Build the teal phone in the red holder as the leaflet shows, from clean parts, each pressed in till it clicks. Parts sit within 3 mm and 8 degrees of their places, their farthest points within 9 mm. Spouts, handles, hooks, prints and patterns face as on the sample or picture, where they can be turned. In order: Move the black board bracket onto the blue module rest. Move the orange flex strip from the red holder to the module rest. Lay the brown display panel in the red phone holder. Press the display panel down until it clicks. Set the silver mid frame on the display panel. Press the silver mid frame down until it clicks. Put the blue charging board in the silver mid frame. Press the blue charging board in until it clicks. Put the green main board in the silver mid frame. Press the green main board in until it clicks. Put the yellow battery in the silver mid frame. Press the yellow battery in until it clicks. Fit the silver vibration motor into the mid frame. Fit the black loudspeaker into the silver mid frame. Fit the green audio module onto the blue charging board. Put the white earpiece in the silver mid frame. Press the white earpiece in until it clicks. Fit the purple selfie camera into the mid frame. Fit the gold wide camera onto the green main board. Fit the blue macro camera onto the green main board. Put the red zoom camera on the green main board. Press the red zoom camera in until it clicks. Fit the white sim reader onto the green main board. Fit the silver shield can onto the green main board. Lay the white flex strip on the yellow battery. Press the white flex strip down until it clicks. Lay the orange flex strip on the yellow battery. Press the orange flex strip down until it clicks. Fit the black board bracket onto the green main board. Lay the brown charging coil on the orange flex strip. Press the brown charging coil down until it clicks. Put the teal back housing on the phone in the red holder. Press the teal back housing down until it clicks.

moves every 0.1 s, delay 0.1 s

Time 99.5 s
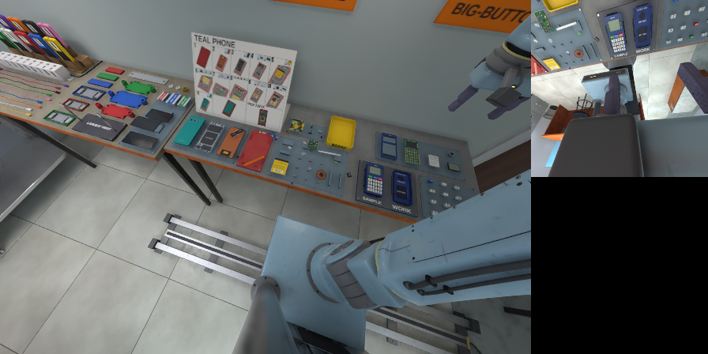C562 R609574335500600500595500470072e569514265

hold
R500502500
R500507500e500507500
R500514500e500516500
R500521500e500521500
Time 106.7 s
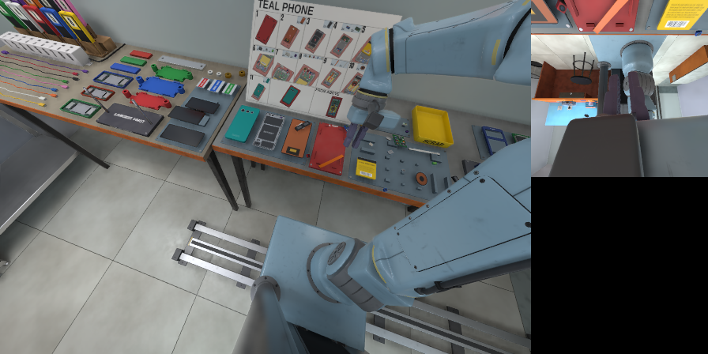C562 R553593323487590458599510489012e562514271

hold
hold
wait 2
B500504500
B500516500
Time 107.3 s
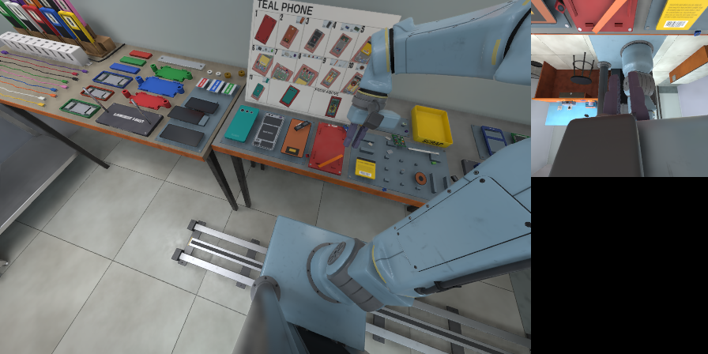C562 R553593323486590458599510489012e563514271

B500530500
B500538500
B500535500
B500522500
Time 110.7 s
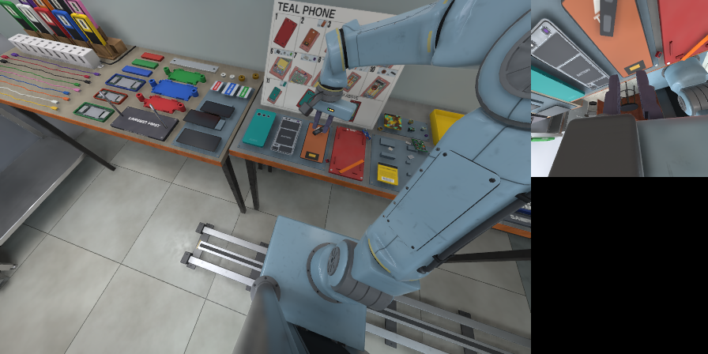C562 R539604349494598483580495440022e562519287

R512512522510520496500
R508508515507512497500
R504504507503506498500
R501502502501502500500
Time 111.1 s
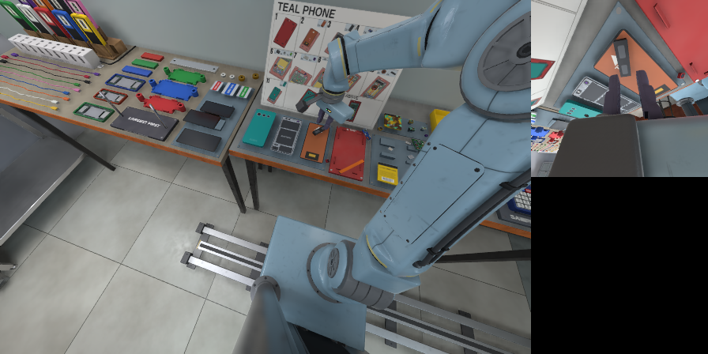C562 R544610360499600499558500418022e561520290

hold
hold
hold
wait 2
R500505500500500499500
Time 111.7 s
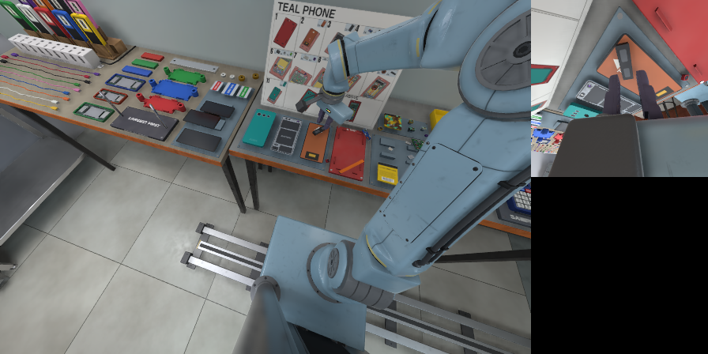C562 R545610360499600500556500417022e562520291

R500510501
R500511501
R501509501
R501507500
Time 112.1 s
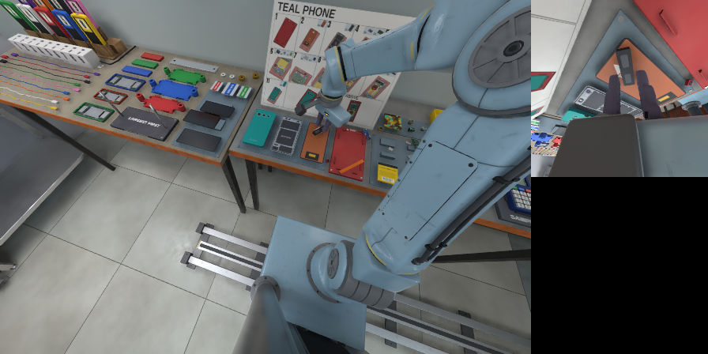C562 R545614360500600500556500417022e562521292

R500507500
R500505500
R500504500
hold
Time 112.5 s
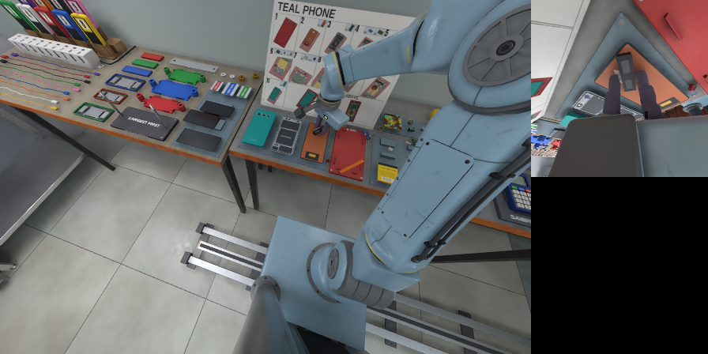C562 R545617360500600500556500417022e562522294

hold
hold
R500499500500500500478
hold
hold
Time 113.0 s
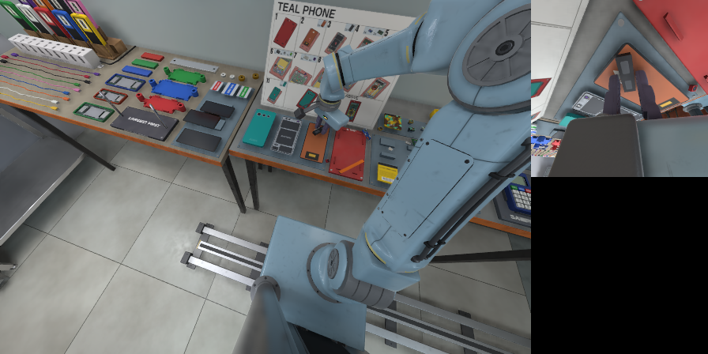C562 R545617360500600500556500417018e562522294

hold
hold
hold
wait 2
R500494500e503499497
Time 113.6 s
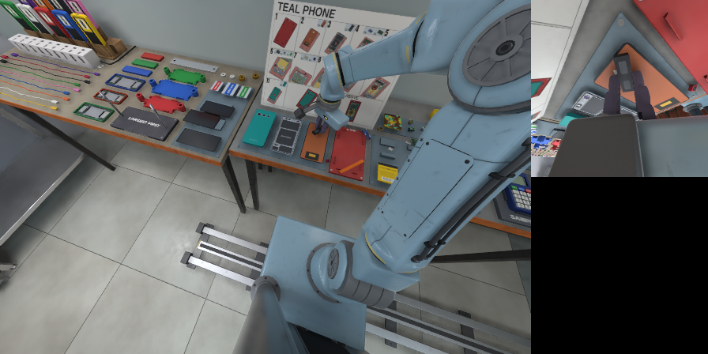C562 R545617360500600500556500417016e562522294

R502487499
R509485493500497500500
R518488486500494500500
R530492477500492500500
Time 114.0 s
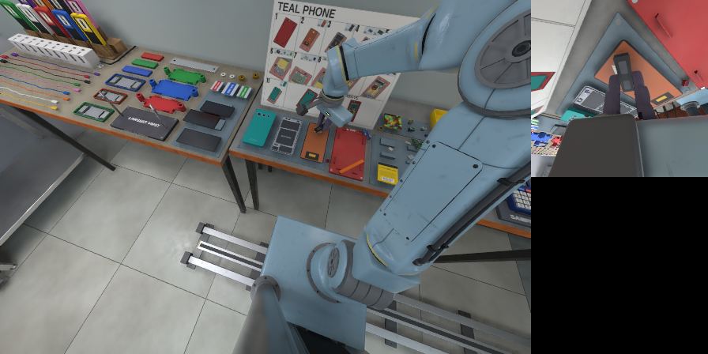C562 R546612359500600500558500418016e563520291

R538495471500489500500
R544497466500487500500
R545499465499487500500
R547500464499486499500
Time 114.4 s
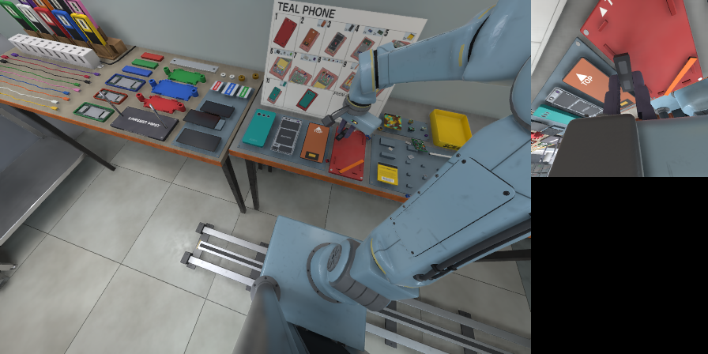C562 R562610347500600500570500429016e564516278

R546501464500486499500
R547501463500486500500
R546502464500486500500
R546503465500486499500
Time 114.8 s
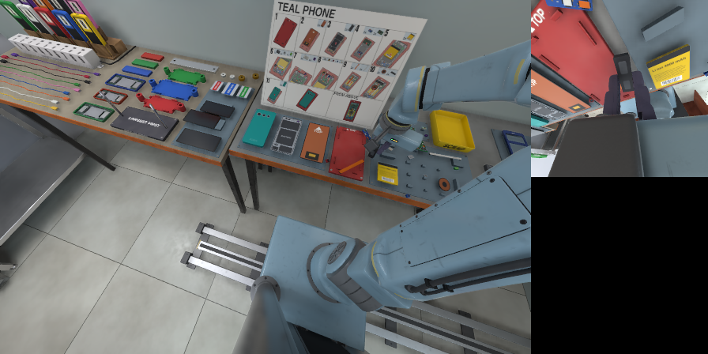C562 R583610332500600500583500445016e564513267

R545503465499487499500
R542504468499488500500
R537506471500489500500
R526509479500492500500
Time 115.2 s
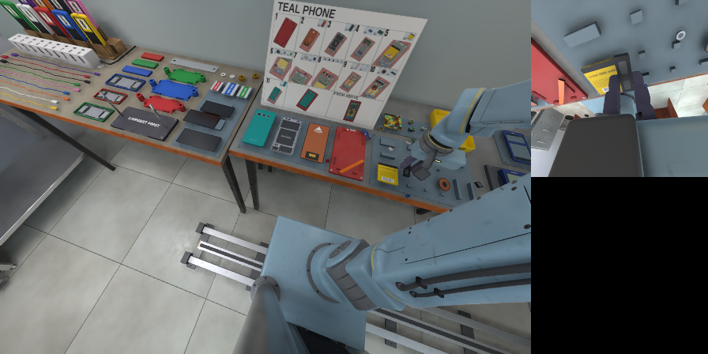C562 R603612317500600500593500462016e565513262

R516511488500495499500
R508512495500497499500
R503511498
R500509500
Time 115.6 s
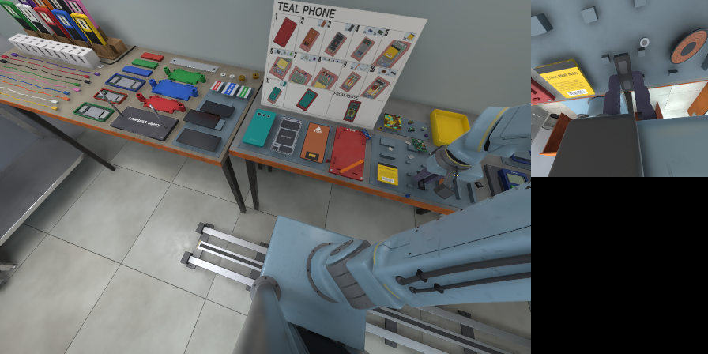C562 R611616310500600500596500470016e569514263

R500506500
hold
hold
hold
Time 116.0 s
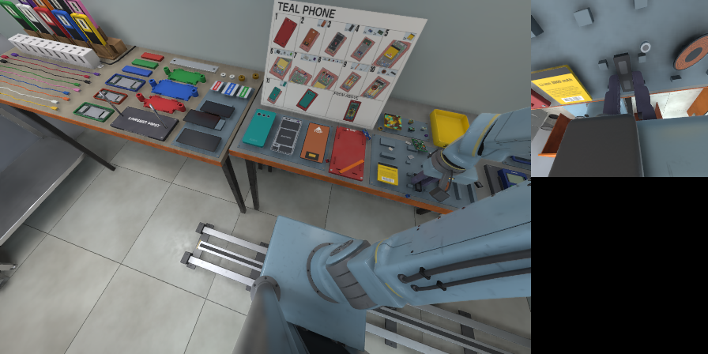C562 R611619310500600500596500471016e571514264

hold
R499501501499500500500
hold
R500500500
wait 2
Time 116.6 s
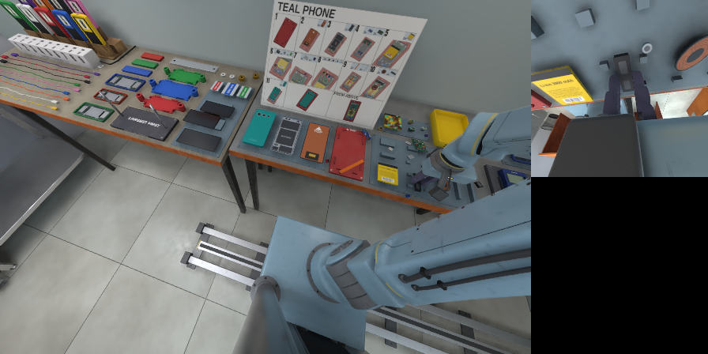C562 R611619310500600499596499471016e571514264

R500501500
hold
hold
R500501500
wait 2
R500501500500500500510
R500500501500500500505
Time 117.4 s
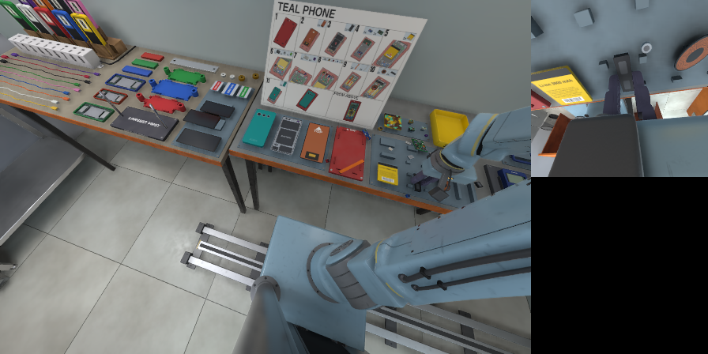C562 R611619310501600500596499471016e571514264

R499500501
hold
R499500500
hold
hold
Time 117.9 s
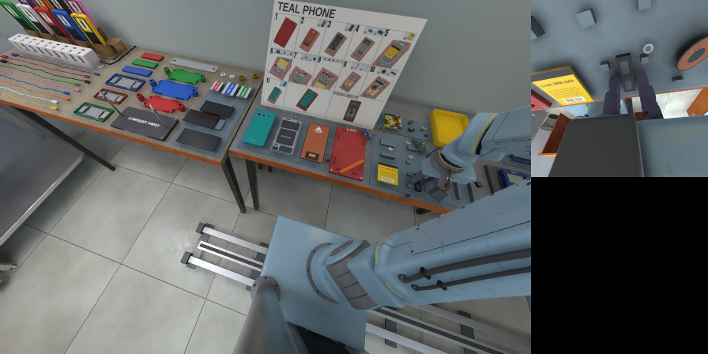C562 R611619311501600500596499471022e571514264

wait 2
R500493500
R498487501500501500492
R490482502500505500500
R479481505500509499500
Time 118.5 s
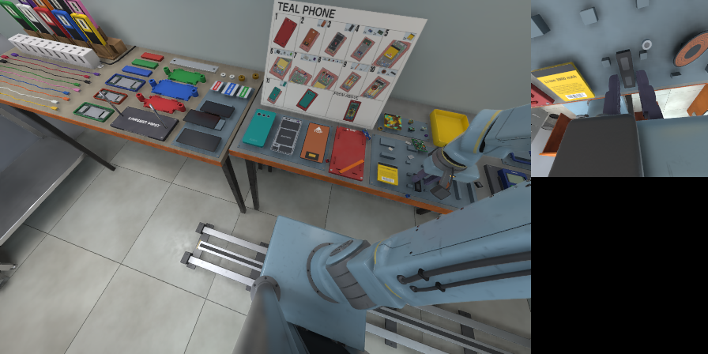C562 R610617311501600500595499470021e569514263

R466485508499514499500
R457493509499519499500
R453497511500522499500
R449499511500523499500
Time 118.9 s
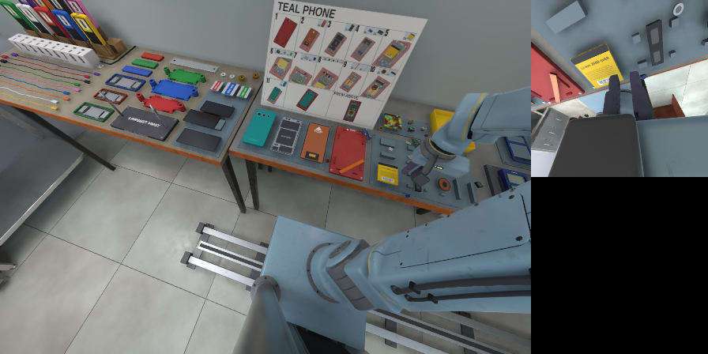C562 R597611313502600498587497451014e559512259

R449500512499523499500
R449501512499523499500
R454502511500521498500
R459502509500518499500
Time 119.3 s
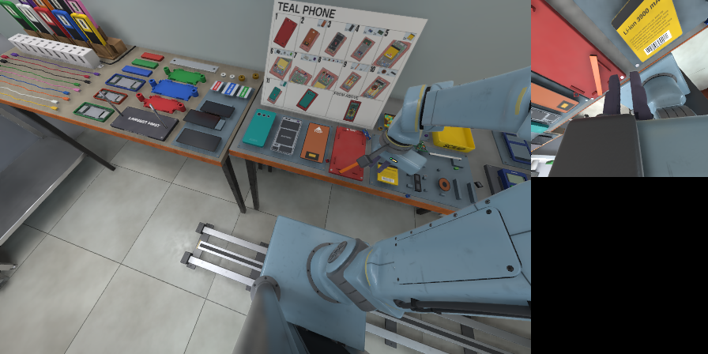C562 R574610318504600497565495424014e553512257

R470503507500513500500
R481504505500508500500
R491503503501504500500
hold
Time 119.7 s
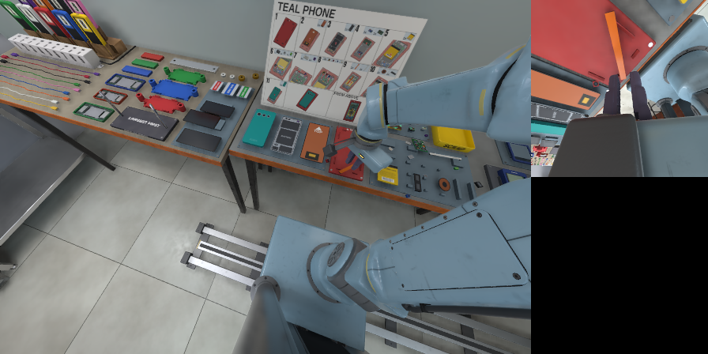C562 R560612321505600496548494412014e553512258

R500500500500500500500
hold
hold
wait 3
R508505504
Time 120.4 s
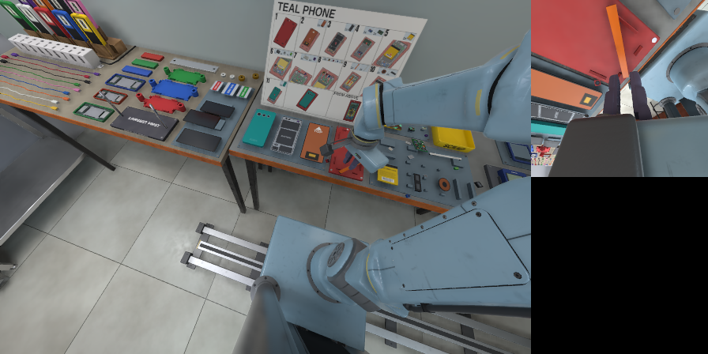C562 R560612321505600496547494412014e553512258

R515510507500500501500
R515510507
R511508505
R506508502
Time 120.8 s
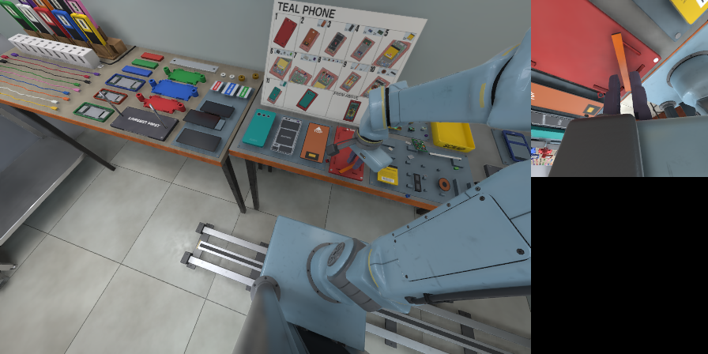C562 R565615324504600496547494412014e557512263

R502507500
R500505500
R500503500
R500502500
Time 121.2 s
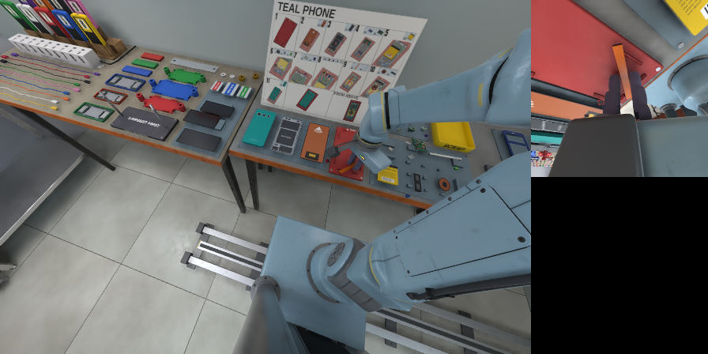C562 R566618324504600496547494412014e559513266

hold
hold
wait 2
R500499500
hold
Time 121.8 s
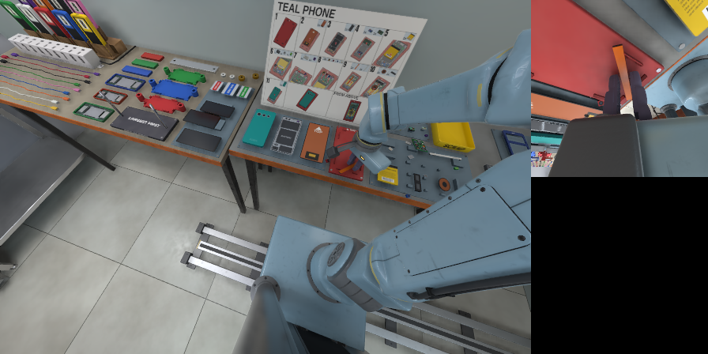C562 R566618324504600496547494412014e559513266

hold
hold
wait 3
R500501500500500500495
hold
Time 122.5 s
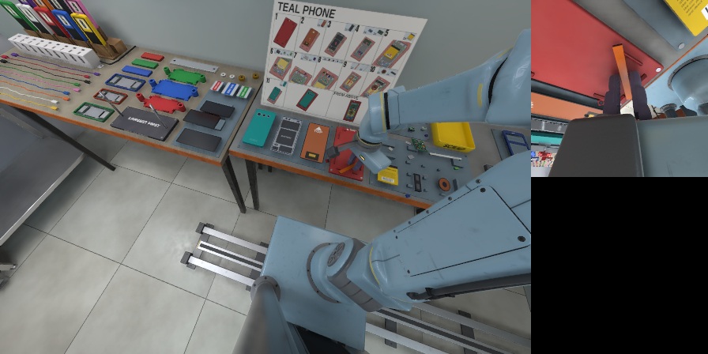C562 R566618324504600496547494412013e559513266

R500500500
hold
R500500500500501500497
hold
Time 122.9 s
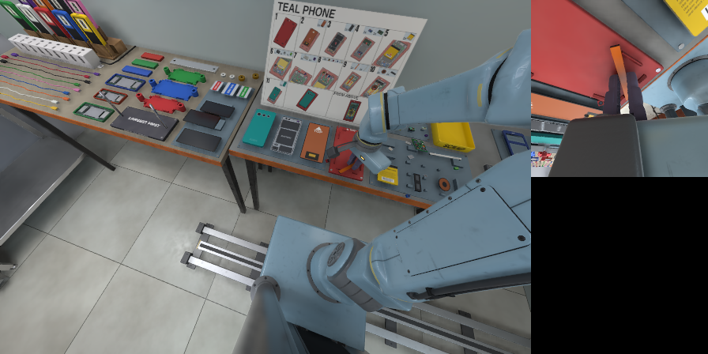C562 R566618324504600496547494412010e559513266

R500500500500500500500
hold
hold
R500493501
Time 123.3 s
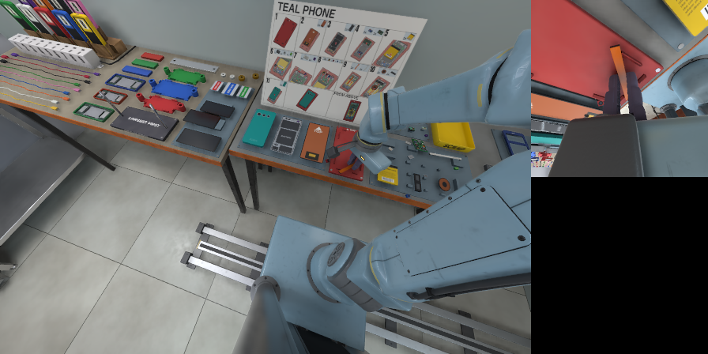C562 R566618324504600496546494412009e559513266

R501486502500499500500
R508483507500492501500
R518485513500483502500
R529492522501473503500e520503512
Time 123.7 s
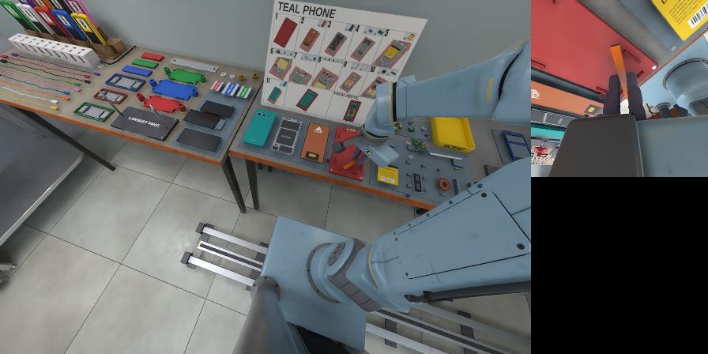C562 R569613326504600496554495416009e558513264

R536499527501467503500e532506520
R539504529501465502500
R534507526502467502500
R526510520501475501500
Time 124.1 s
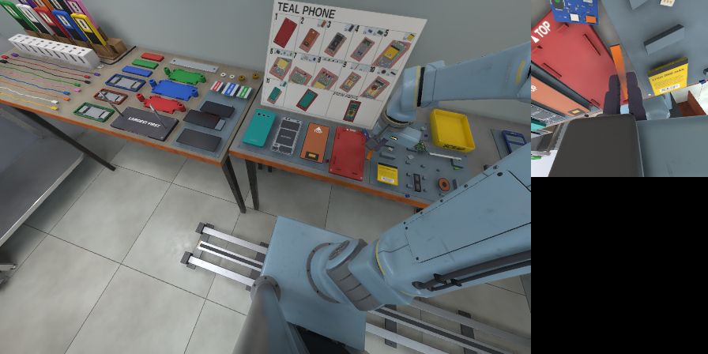C562 R584612338501600499587499451009e569515271

R517513512501484501500
R508513506501492500500
R502512502
R499509500
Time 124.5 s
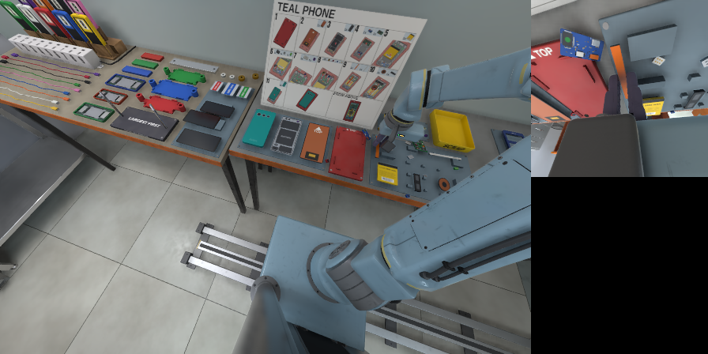C562 R590618343500600500596500471009e579519277

R500506500
R500502500
hold
hold
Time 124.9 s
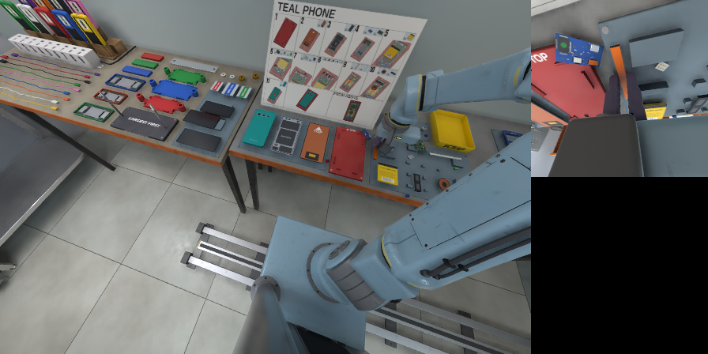C562 R590620343500600500596500470009e580519279

hold
R500501500
hold
R500501500
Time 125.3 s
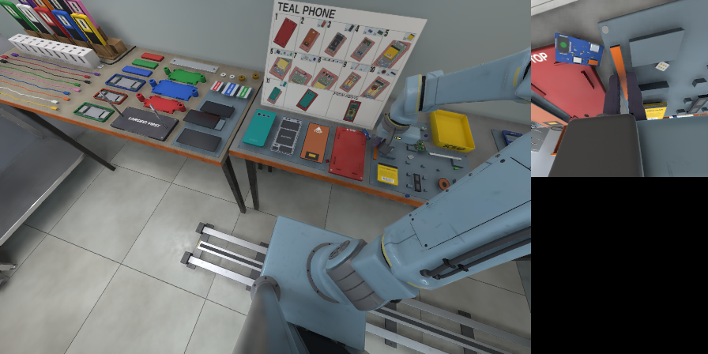C562 R590620343500600500595500470009e580519279

hold
hold
hold
R500501500
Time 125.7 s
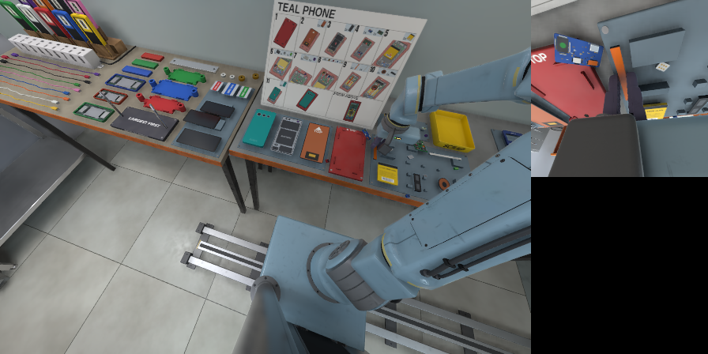C562 R590620343500600500595500470009e580520279

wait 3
R500501500
hold
hold
R500500500500500500505
hold
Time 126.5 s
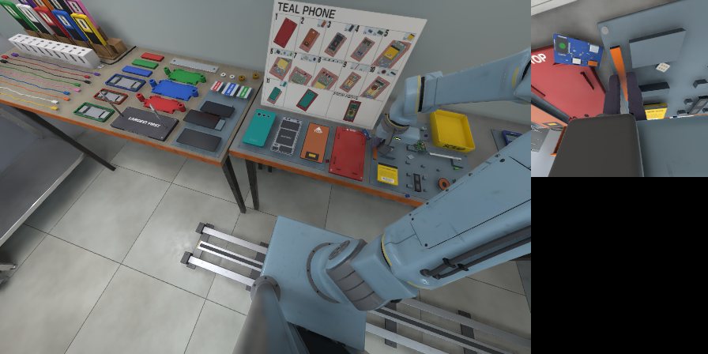C562 R590621343500600500595500470009e580520279

R499499501
hold
hold
R499500500
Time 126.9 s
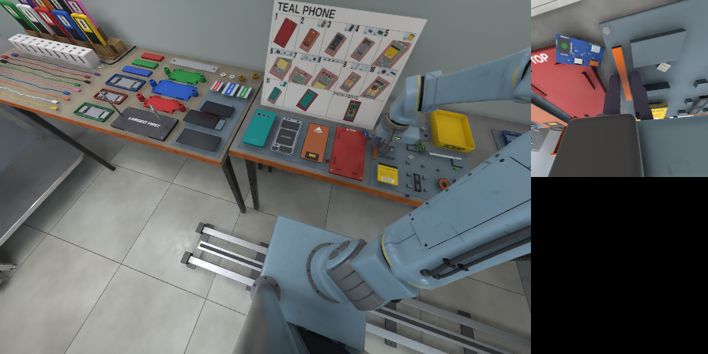C562 R590620343500600500595500470014e580520279

hold
R500500500
hold
hold
R500493500
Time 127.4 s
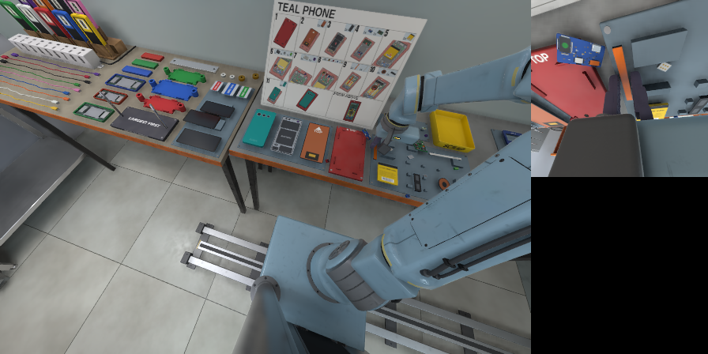C562 R590620343500600500595500470014e580520279

R498486500500500500497
R488480502499500497500
R476480503497500493500
R461485505496500488500
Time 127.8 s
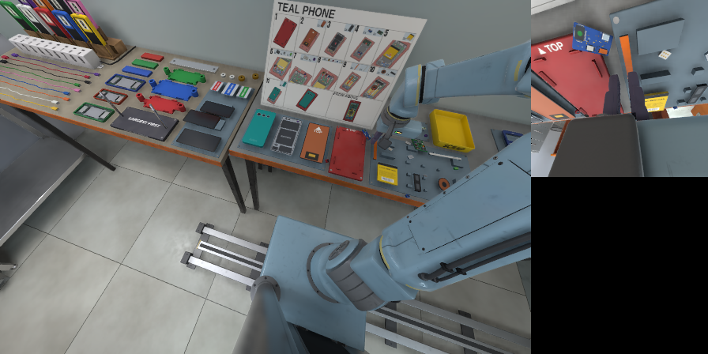C562 R586614343503600499595497470012e576518277

R452492507495500485500
R446497508495500484500
R444499508495500484500
R442501507494499483500e483511535
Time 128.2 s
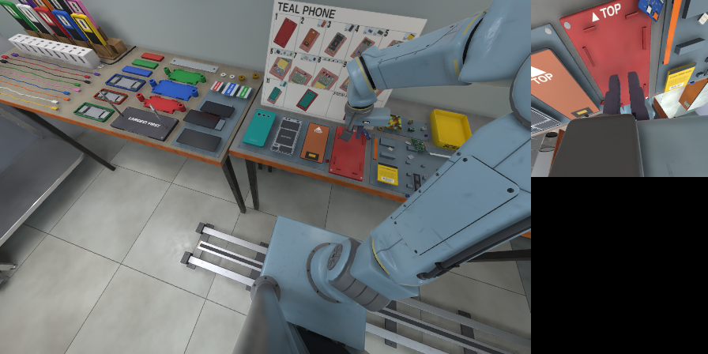C562 R564610346526596492592473471011e566517281

R443502507494499483500
R448502507495500484500
R451503507495500485500
R462504505496500489500
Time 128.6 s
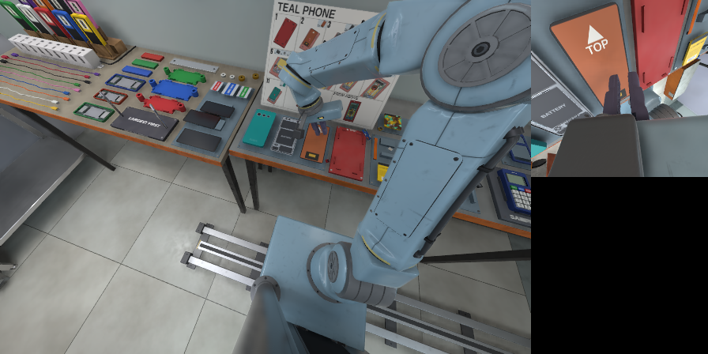C562 R540611349549586485582449475011e556523297

R476505503498500493500
R488503501499500496500
hold
hold
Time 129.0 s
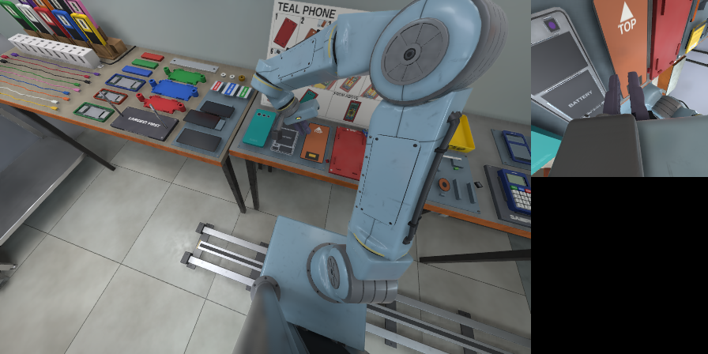C562 R531612350558580482576440476011e547529306

hold
hold
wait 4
R500506500
R501511499
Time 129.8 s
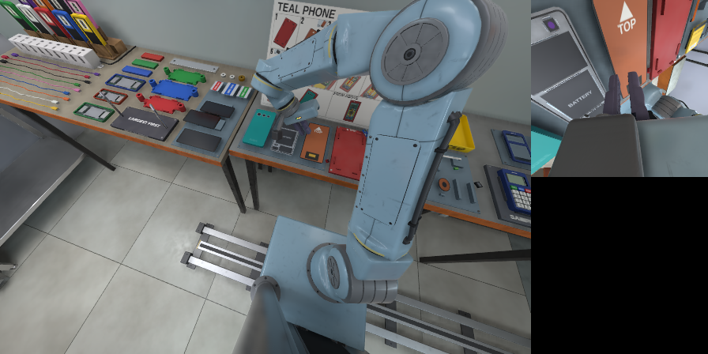C562 R531612350557580482576440476011e547529307

R501512499
R500509500
R500507500
R501506499
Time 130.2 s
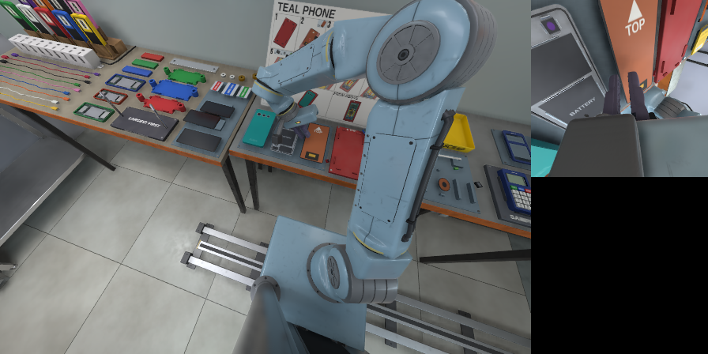C562 R531617350557580482576440476011e547530309

R501505499
R501503500
R502501500
R504501499
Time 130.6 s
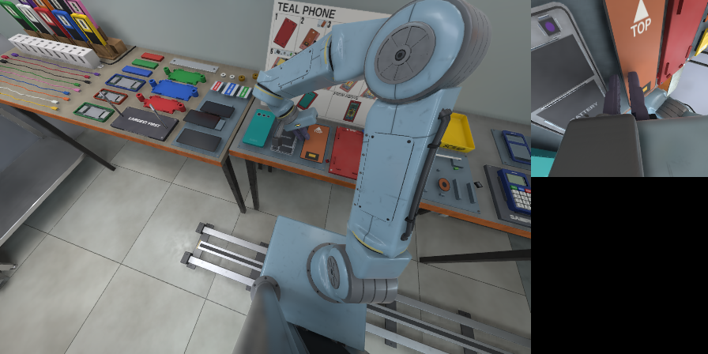C562 R532619350557580482576440476011e547531310

hold
hold
hold
R501501500500500500488
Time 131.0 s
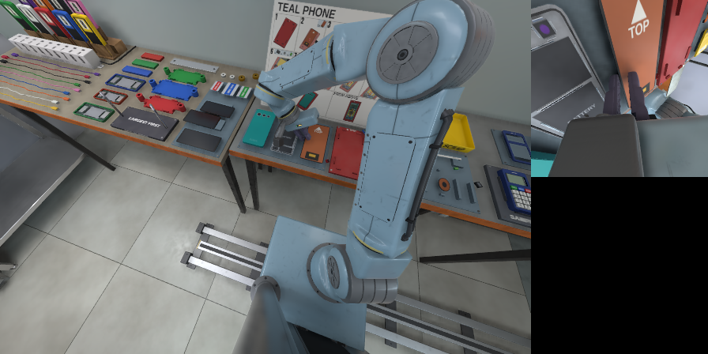C562 R532619349557580482577440476011e548531309

R501500500
hold
hold
hold
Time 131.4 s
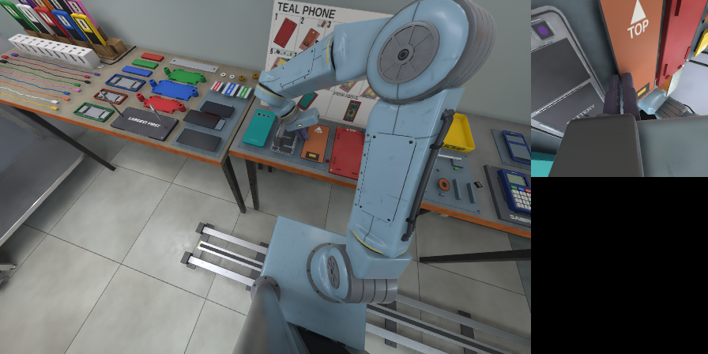C562 R533619349557580482576440476004e548531309

hold
hold
hold
R500499500499500497500
R500498500497500492500
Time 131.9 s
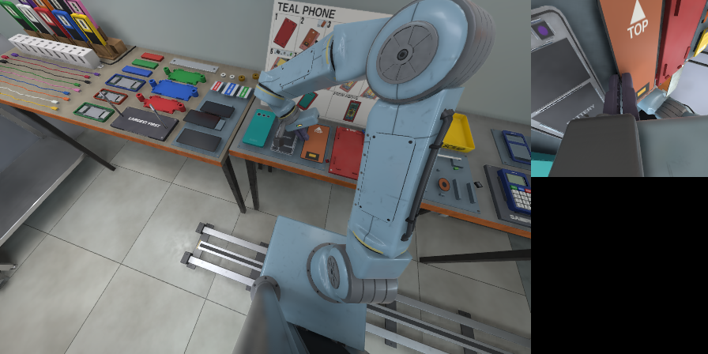C562 R533619349558579482576439476003e547531309

R499497500496500488500
R500494500495500486500
R501490500495500486500
R502487499496500488500
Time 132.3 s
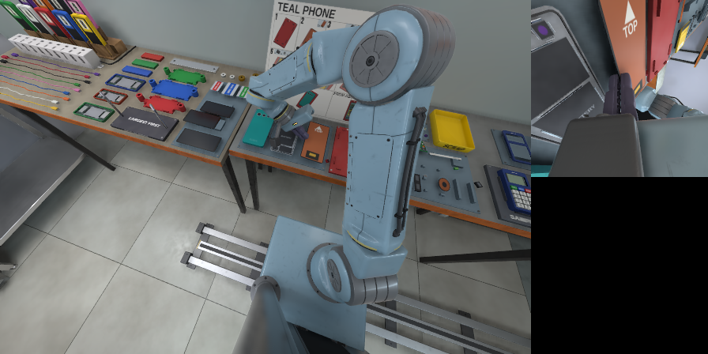C562 R533616349572566477563425481002e541534312

R504483499498500492500e494500497
R505480498499500496500e501494492
R506480498
R505481499
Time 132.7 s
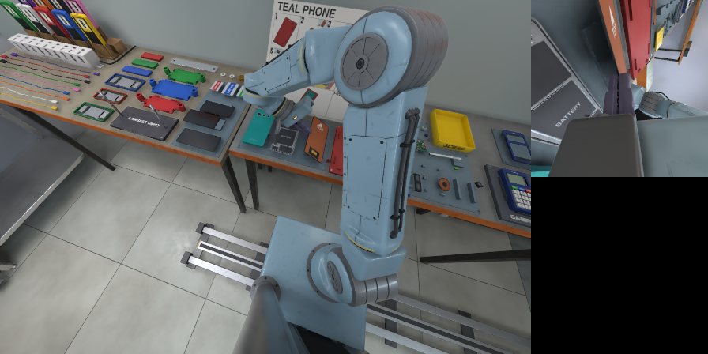C562 R534609349578558476555418483001e538533311

R503486500
R501493499
hold
R500500500
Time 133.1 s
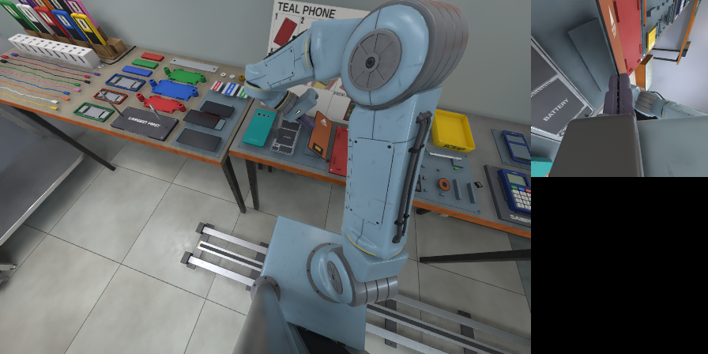C562 R535604348578558476555418483001e539530307

hold
R505500499
R514499495
R526499491
R536500488
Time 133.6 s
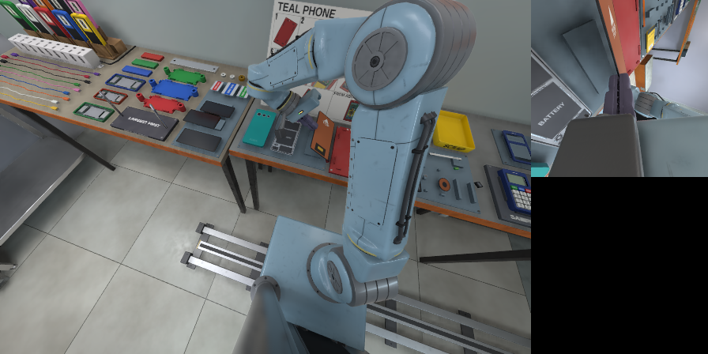C562 R537604348578558476555418483001e540529306

R541501487
R540502487
R533503489
R523504492
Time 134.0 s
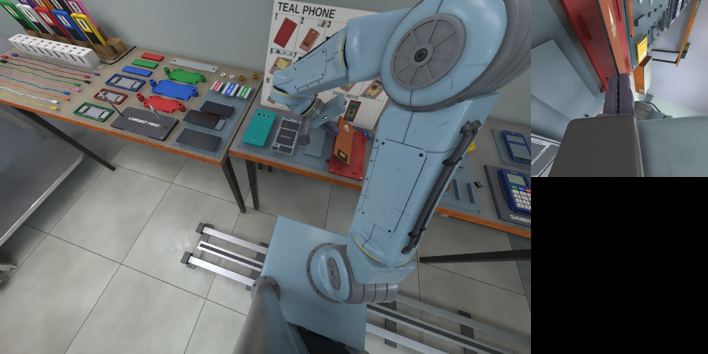C562 R555604342578558476555418483001e548524299

R513504496
hold
hold
hold
